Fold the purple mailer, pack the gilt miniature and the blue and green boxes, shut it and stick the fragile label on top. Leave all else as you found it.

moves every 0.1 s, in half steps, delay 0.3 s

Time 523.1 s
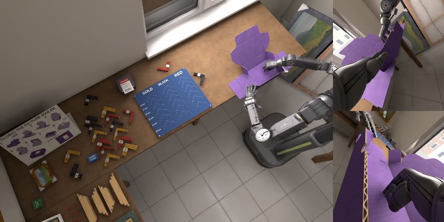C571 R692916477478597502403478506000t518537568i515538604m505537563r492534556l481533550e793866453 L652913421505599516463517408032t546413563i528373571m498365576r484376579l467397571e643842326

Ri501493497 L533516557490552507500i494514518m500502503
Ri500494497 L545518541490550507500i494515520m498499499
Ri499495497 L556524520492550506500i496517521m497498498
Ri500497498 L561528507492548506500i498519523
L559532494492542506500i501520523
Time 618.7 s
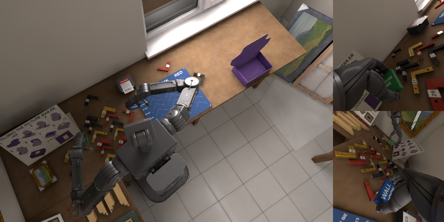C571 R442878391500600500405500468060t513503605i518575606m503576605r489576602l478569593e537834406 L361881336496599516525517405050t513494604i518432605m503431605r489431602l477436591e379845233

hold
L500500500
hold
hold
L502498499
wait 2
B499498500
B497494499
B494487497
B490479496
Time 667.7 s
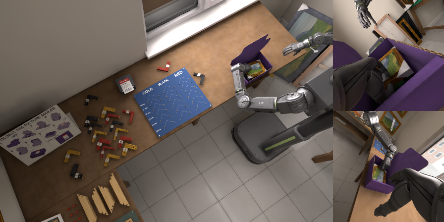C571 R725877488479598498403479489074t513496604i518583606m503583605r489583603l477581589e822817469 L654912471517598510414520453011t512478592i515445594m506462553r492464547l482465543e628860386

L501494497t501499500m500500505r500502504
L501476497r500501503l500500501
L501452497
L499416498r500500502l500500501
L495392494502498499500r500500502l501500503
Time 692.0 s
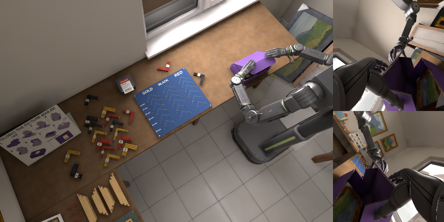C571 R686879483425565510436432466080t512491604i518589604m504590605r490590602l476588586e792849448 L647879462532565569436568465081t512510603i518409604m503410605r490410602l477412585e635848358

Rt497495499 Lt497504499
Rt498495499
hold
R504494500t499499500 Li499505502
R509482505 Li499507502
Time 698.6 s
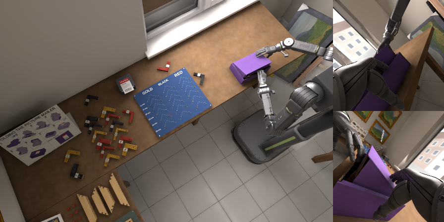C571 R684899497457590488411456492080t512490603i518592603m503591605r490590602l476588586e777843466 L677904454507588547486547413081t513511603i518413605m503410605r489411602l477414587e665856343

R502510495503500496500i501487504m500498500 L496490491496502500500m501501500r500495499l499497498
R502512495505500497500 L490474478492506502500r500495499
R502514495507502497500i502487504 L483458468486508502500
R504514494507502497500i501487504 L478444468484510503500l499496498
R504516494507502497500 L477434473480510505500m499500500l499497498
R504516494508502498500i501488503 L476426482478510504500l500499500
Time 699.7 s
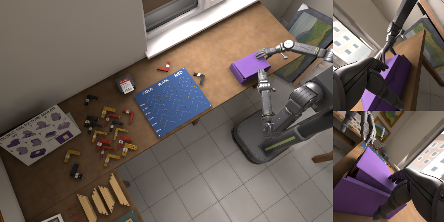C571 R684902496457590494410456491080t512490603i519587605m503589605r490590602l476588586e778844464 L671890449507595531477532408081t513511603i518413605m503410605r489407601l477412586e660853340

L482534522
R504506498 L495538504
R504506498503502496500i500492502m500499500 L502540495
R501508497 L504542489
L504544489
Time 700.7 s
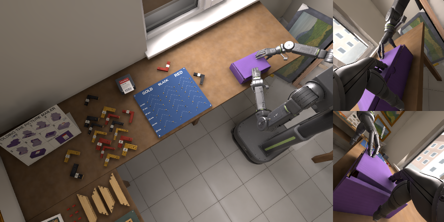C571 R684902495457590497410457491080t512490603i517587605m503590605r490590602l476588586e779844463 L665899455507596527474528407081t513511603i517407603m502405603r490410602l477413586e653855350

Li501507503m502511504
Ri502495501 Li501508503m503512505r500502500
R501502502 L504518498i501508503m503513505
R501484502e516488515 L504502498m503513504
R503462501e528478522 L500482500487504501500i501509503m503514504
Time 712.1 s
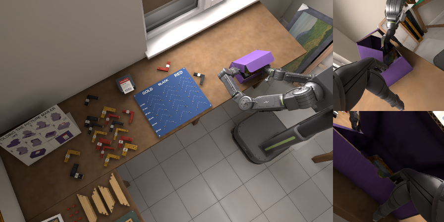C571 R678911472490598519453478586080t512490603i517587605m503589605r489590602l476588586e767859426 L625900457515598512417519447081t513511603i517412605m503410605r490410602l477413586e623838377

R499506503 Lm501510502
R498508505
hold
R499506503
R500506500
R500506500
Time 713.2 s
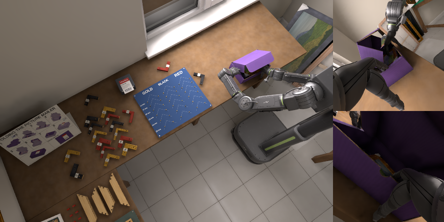C571 R678913473490598519453478586080t512490603i517587605m503589605r489590602l476588586e765859427 L624900457515598512417519447081t513511603i517412605m504410605r490410602l477413586e623838377

R493504514i501503499m500500501
R493502514
R493502514
R492502515
R493502512i500499500
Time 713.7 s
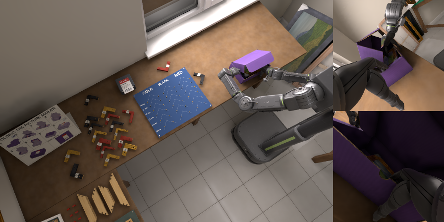C571 R676913475489597520453477585080t512490603i518588605m503590605r489590602l476588586e764859428 L625900457515598512417519447081t513511603i517412605m503410605r490410602l477413586e623838377

Rt501500500
Lm502509501
hold
Ri500503499
hold
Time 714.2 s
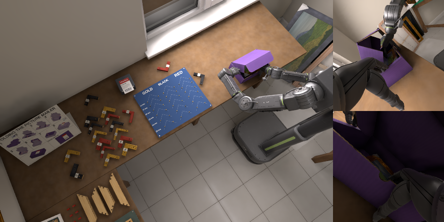C571 R675913477489597520453477585080t513489603i518587605m503590605r489590602l476588586e762859429 L624899457515598512417519447081t513511603i517412605m503411606r490410602l477413586e623838377

R500500500500500500500i500503499m500499500
R500498500499500498500t500501501e505494540
Re509486582 Lm502508501
Ri500499500e508474611
R501500502t501502501i500499500e499464622 Lm502508501
R503502501497502499500t501502501e490456620
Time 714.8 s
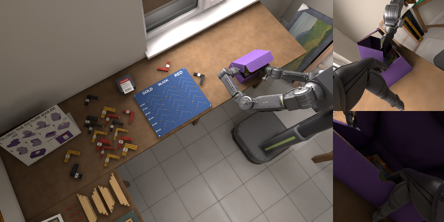C571 R675913477489597520453477585080t513488603i518590604m503589605r489590602l476588586e763859430 L624900457515598512417519447081t513511603i517412605m503411605r490410602l477413586e623838377

Rm500501500e479450616
Re469442609 Lm502507502
Re460436603
Re451432594
Re440428585
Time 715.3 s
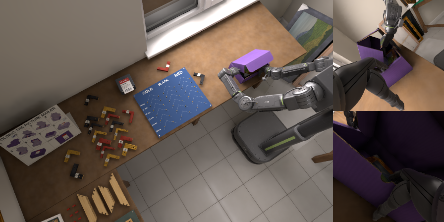C571 R674913477488597520453477585080t513491604i518589604m503590606r489590602l476588586e763852453 L624900457515598512417519447081t513511603i517412605m503411605r490410602l477413586e623838377

R506500504t500499500e434424575
Rm500499500e424420564
Re418420551
R508492498498500496500e435434537
R507484488495500494500e461454525 Lm502507501
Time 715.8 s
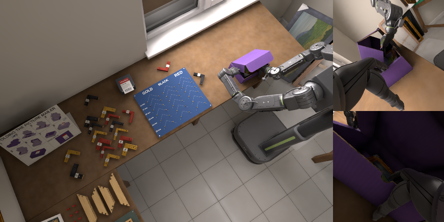C571 R674913476488597520453477585080t513490603i518589604m503591605r489590602l476588586e753839471 L624900457515598512417519447081t513511603i517412605m504411605r490410602l477413586e623838377

R506474466489500490500e480468518
R502470448481498487500t499500500e486476513
R495468438472498482500 Lm501507502
R491470438464498479500 Lm501506502
R489474443460500477500
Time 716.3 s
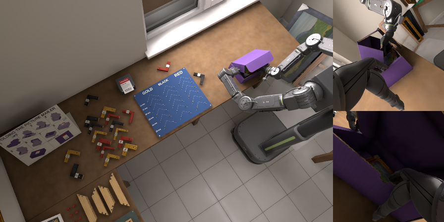C571 R675911473491598516453482586080t513490603i518589604m503590605r489590602l476588586e742827478 L624900457515598512417519447081t513511603i517412605m504411605r490410602l477413586e623838377

R487476449459500477500
R489480459458500476500e482476508
R491484467459498477500e484476508
R493488481467498482500
R498492490
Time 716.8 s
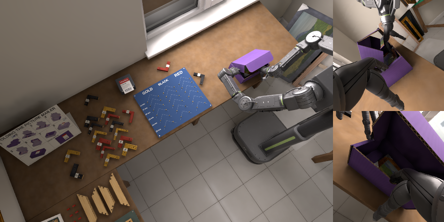C571 R673905461506599491452511587080t512490603i518589604m503589605r489590602l476588586e739823480 L624900457515598512417519447081t513511603i517412605m504410605r490410602l477413586e623838377

hold
hold
hold
hold
hold
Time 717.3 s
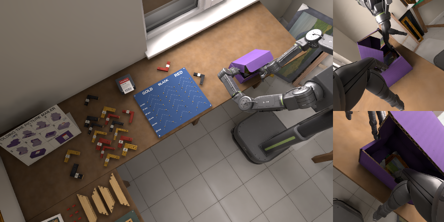C571 R673904457515595474453530583080t512490603i518589604m503589605r489590602l476588586e737820481 L624900457515598512417519447081t513511603i517412605m504410605r490410602l477413586e623838377

hold
Lm501506501
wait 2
R504504498
R505508496501500502500
R506512495
R505516496
R504518498
R503518501l501499501
R504514503504502503500
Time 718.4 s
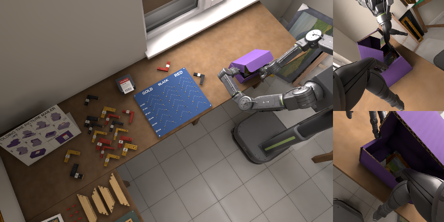C571 R673905457515596475453529583080t512490603i518589604m503589605r489590602l476588586e737821481 L624900457515598512417519447081t513511603i517412605m503410605r490410602l477413586e623838377

R503510505507500506500l500499501
R502508508510500507500m500501500l500499500
R502508510510500507500
R501506513510502507500
R501504513510502507500l500500501 Lm501506502
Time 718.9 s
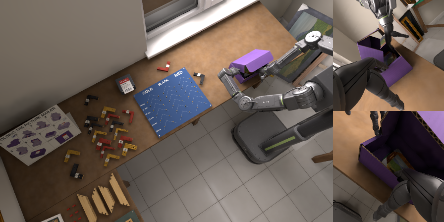C571 R673908457513596477452527584080t512490603i518589604m503589606r489590602l477588586e738823480 L624900457515598512417519447081t513511603i517412605m503410605r490410602l477413586e623838377

Rm500502499
hold
R501502502l499501500
Rm500502500
hold
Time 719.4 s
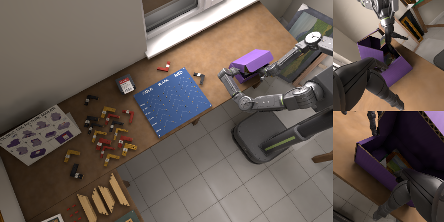C571 R673909460509598483452519586080t512490603i518589604m504589605r489590602l477587586e738824479 L624900457515598512417519447081t513511603i517412605m503410605r490410602l477413586e623838377

hold
hold
R505492497509496505500 L500498496
R507484497518492511500 L497488495
R509482496525488517500e504498505 L489476501496496502500m501507501
R510482498532486521500m500499500e505500502 L483466510497492499500
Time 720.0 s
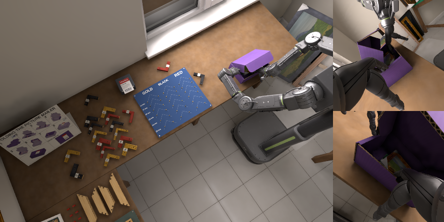C571 R673909460509598483452519586080t512490603i518589604m504590605r489590602l476587586e738824479 L624900457515598512417519447081t513511603i517412605m503410605r490410602l477413586e623838377

R510484498533484522500e507502501 L477460522499486494500m499497499
R511484499533482524500e509506500 L473458532499480489500m499494499
R512486501532480525500 L472458540500478487500
R512484501532480525500e524514500 L475460545500476487500m500497499
R516480492530476526500e538520500 L489466547503476483500
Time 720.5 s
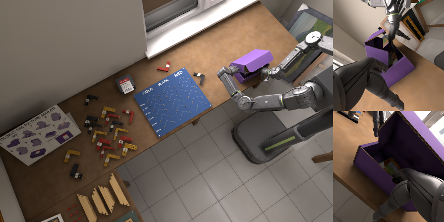C571 R674906460499600501444499583080t512490603i518589604m504590605r489590602l476587586e740824480 L621895458515598511419518444081t513511603i517412605m504416606r490410602l477413586e621836377

R524474480527474525500e552526498 L506474550506478480500
R538470458524470524500e566532496 L524486551508480479500
R548466438520466524500e579536490 L535496547508484479500
R546450428517464523500e588534490 L546508542507488481500
R536430430514464520500e592526490 L551516538506490484500
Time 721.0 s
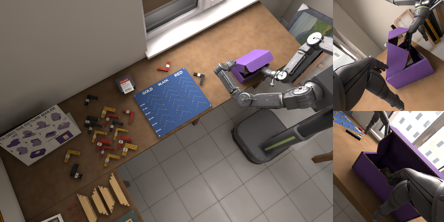C571 R675902460480596521435472570080t512490603i518589604m504590605r489590602l476587586e745827480 L618888467524596515432527432081t513511603i517412605m504410605r490410602l477413586e621835383

R517408441512464516500e588514494 L555522532506494489500
R499396456509466514500e577504499 L553524528505496491500
R488422479506474508500e555500501 L541520516502498495500
R485458500503484505500e536498501 L526516503500498496500
R486488513501492502500e522500499 L514514493
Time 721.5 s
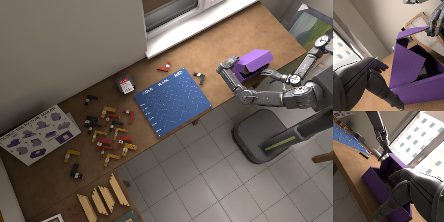C571 R682890447462589524426455549080t512490603i518589604m504590605r489590602l476587586e762833478 L626889476535591521443539428081t513511603i517412605m504410605r490410602l477413586e627838388

R486502518500496500500e515500500 L509512487499500498500
R487508519499496498500 L508512485499502498500
R487508519 L508512485i501499500
R489508518499496498500 L509512487499502498500
R489510518499496498500 L509512487
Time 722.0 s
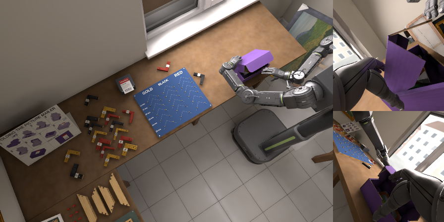C571 R679881446456587522422451539080t512490603i518589604m504590605r489590602l476587586e770833478 L632893478538590522445541427081t513511603i517412604m504410605r490410602l477413586e630840389

R490516516499498498500 L508510489
R493524512 Li502502501
R495530509 L506504493i502503501
R497534508 L505502496501500502500
R496534511 L505504496i502504501
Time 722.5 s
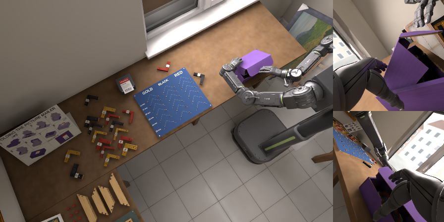C571 R676884450457588520420453537080t512490603i518589604m504590605r489590602l476587586e769832479 L633896475539590522445542428081t513511603i517409603m504410605r490410602l477413586e631841388

R493532514 Li501504501
R491530518e487500500 L503502496501498502500
R488528521 L502502495502498504500
R487526524 L502502495
R487522524 Li501503501
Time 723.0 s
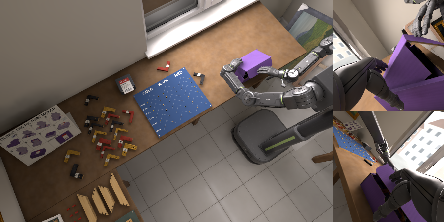C571 R675890453457588520420453537080t512490603i518589604m504590605r490590602l476587586e769834477 L634896475539590522445542428081t513511603i518410604m504410605r490410602l477413586e631842387

R491514518r498504500 L503502496
hold
R497502504r498505499 Li501504501
Rr498505499 Li501506502
Rr498506498 Li501507502
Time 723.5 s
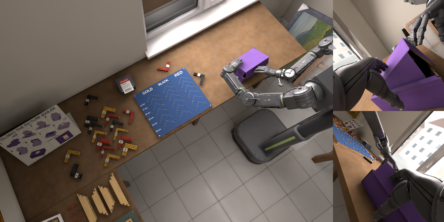C571 R673895457457588520420453537080t512490603i518589604m504590605r491587603l476587586e767834477 L634897474537590523445541428081t513511603i518411604m504410605r490410602l477413586e631842386

Rr498507498 Li501509503
R499498503 Li501510503
R497494504r497508498 L502500499i501511503
R497490504 L502498499i501512503
R497488504r497508497 Li502512503
R497488504
R496492506r498508497 L501500497i502510502
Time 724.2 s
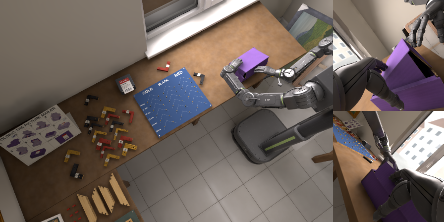C571 R672895457457588520420453537080t512490603i518589604m504590605r490588603l476587586e766834477 L634897474537590523445542428081t513511603i517412604m504410605r490410602l477413586e631842386

R494496507
R495498509
R494500507
R494500507
R496500506
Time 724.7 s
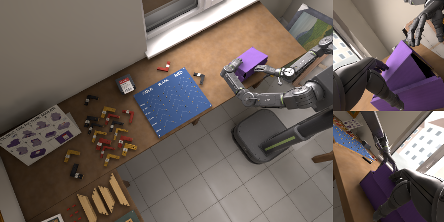C571 R672894458457588520420453537080t512490603i518589604m504590605r489591602l476587586e766833478 L634896474537590523445542428081t513511603i517417606m504410605r490410602l477413586e631842386

Rr501500500
Rr502495501
Rr502494502
Rm499502500 Li500503501
Rr500497501
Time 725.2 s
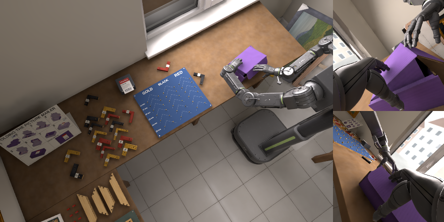C571 R671894460457588520420453537080t512490603i518589604m504588605r488596600l476587586e766833478 L634896474537590523445541428081t513511603i518420606m504410605r490410602l477413586e631842386

Rr500497501
Rm499502500 L501498497i499502500
R502500495 L498488492499500503500i499501500
R503498492r500498501 L495478485498502505500i499499499
R503498488 L487472467495504509500i500496499
R502498486r500499500 L478474448492506515500i500491498
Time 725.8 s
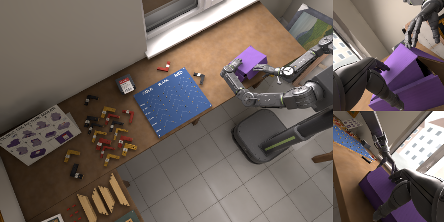C571 R671894460457588520420453537080t512490603i518589604m503589605r490591602l476587586e766833478 L634896474537590523445541428081t513511603i518421607m504410605r490410602l477413586e631842386

R500502485500498500500m501499500r500501499 L475478437489508518500i500491498
R497504484500496500500 L475484432489508523500
R495508485500494500500r500501500 L477494436489506527500
R495508485500494500500 L480508443489504534500
R495510485500494500500e487502500 L487522458490504531500
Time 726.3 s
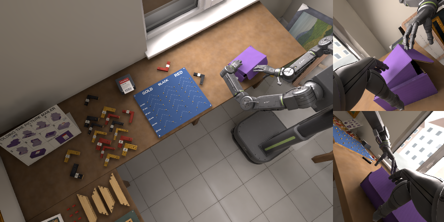C571 R671894458457588520420453537080t512490603i518589604m503591605r490589602l476587586e766833478 L630892467530593518440534428081t513511603i517413605m504410605r490410602l477413586e626841377

R495510485500494500500 L494534472493502523500
R493510486500494500500 L498536486
R493508486 L499536494
R493508486500494500500 L501532497i501504502
R494508487 L502526499
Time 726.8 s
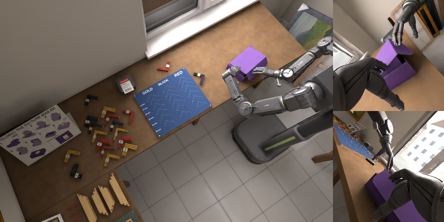C571 R669896455456588518418453534080t512490603i518589604m504590605r490590602l476587586e764834477 L626894457512599511433516428081t513511603i517409603m504410605r490410602l477413586e622838368

R495510494
R494512501
R493512508 Lm499503502
R492510511
R492504511 Lm499504502
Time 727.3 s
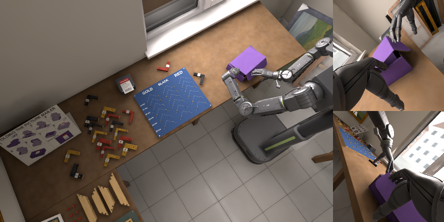C571 R668898452456588517417453531080t512490603i518589604m504590605r490590602l476587586e762835476 L625900456510599512432515428081t513511603i518412605m504408604r490410602l477413586e623840368

R492496511 Li500499500
R492486511r499502499 Lm500505502
R492478511
R491472513r498505499e495480518 Li500499500
R491468513r498505499 Lm500506503
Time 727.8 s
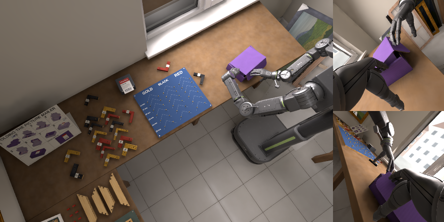C571 R666899453456588517417453531080t512490603i518589604m504590605r491587603l476587586e761836475 L625900456510599512432516428081t513511603i518412605m503408604r490410602l477413586e624840368

R491466513r499502500 L504510498m499506503
R492466511r500499500 Lm499507503
R492476511
R492488511
R495496509 Lm500508502
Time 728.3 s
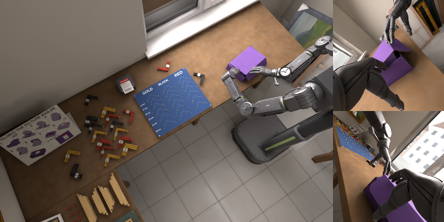C571 R664894456456588517417453531080t512490603i518589604m504590605r489591602l476587586e760833478 L625900456511599513432516428081t513511603i518411604m504408605r490410602l477413586e624840368

hold
R499498503
hold
Li500499500m499509503
hold
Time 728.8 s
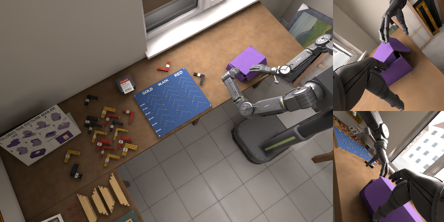C571 R663891458456588516417453531080t512490603i518589604m504590605r489590602l476587586e760831479 L625899456511599513432517428081t513511603i518411604m503409605r490410602l477413586e624840368

L502512499
Lm500509502
R505508502505506511500
R511514504511514524500e516536468 Lm500510502
R515522504516520534500e518550454
R517522503518524538500e513554448
R514524502519524540500e504552443
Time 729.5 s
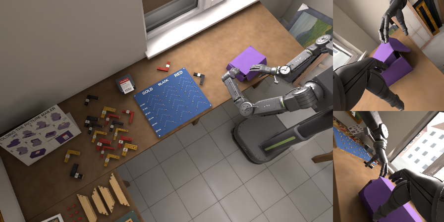C571 R663891458454587518419450531080t512490603i518589604m504590605r489590602l476587586e760831479 L625899456511599513432517428081t513511603i518411604m504409605r490410602l477413586e624840368

R512524503519522540500e493550443 Lm500510502
R507524506521522541500e486548438
R503524507525520539500e483552426 Lm500511502
R501524511527520538500e482554414
R499524512525520535500e476550410
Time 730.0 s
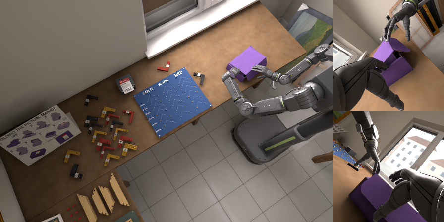C571 R665895460438569537441427535080t512490603i518589604m504590605r489590602l476587586e762842469 L625899456511599513432517428081t513511603i518411604m503409605r490410602l477413586e624840368

R496516515520516528500e472536427
R491504518513512518500e478520453
R486480518501506502500e508506485
R485458516490504487500e537498509
R485438516480502476500e557490527 Lm499511503
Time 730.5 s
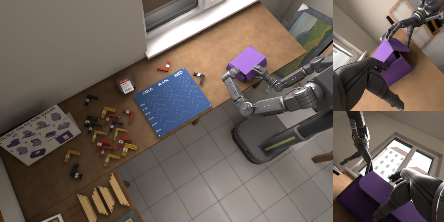C571 R664899463429544555465410527080t512490603i518589604m504590605r489590602l476587586e757851453 L625899456511599513432517428081t513511603i518411604m503410605r490410602l477413586e624840368

R487426515475500470500
R484420518474498468500 Lm499512503
R481420520474498468500
R475422523474498468500 Lm500512502
R475426523473498466500t500502501
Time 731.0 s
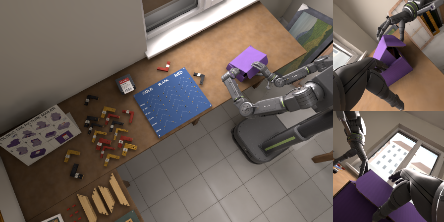C571 R661890466437558552455419537080t513488603i518589604m504590605r489590602l476587586e763851454 L625899456511599513432517428081t513511603i518411604m503409605r490410602l477413586e624840368

R485436509475498470500 Lm500512502
R496450497478498473500i500493502m500497500r501497500l500498501e488476536
R503458492479498474500i500487502m500491500r501491500l501493503 Lm500512502
R504462494479498474500t500501500i500485501m500488500r500488500l501490505
R501474497481498478500i500489500m500488500r500488500l500489503
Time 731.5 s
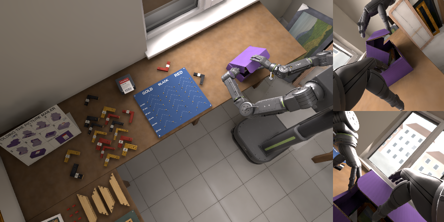C571 R658876470453579539439439551080t513488603i518589604m504590605r489590602l476587586e765847462 L625899456511599513432517428081t513511603i518411604m503410605r490410602l477413586e624840368

R499484498486498484500i500498500m500488500r500489500l500495502
R496492502490498489500i500496500m500495500r500495500l500496500
R497498504493500490500m500496500r500496500l500498500
R496500506494500492500t500511503i500498500m500501500
R497500508494500492500t499507502m500498500
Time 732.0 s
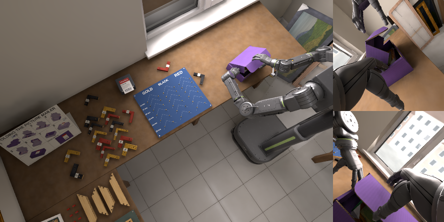C571 R658870468465589528431455557070t513490603i518573606m504572605r490573602l477574592e763843467 L625899456511599513432517428081t513511603i518411604m504410605r490410602l477413586e624840368

R497500508494500492500t499511501i500500499
R497498508494500492500t500510500i500499500
R496498506494500492500t500509499 Lm499512501
R496498506495500494500t500501500i500499500
R496500506495500494500t500504500i500495499m500497499
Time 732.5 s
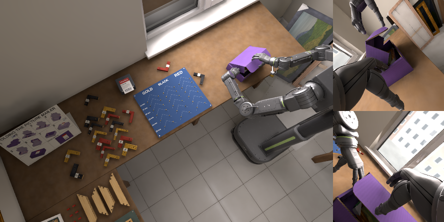C571 R658870470471593524428462558057t512500605i518570605m504570605r490570602l477572592e760842469 L625899456511599513432517428081t513511603i518411604m504410605r490410602l477413586e624840368

R496500506495500494500t500501500i500501500m499500500
R497500504495500494500t500503500i500499500m500499500 Lm500512502
Rt500510499i500497500m500498500
Rt500501500i500501500m500501500
Lm500512503
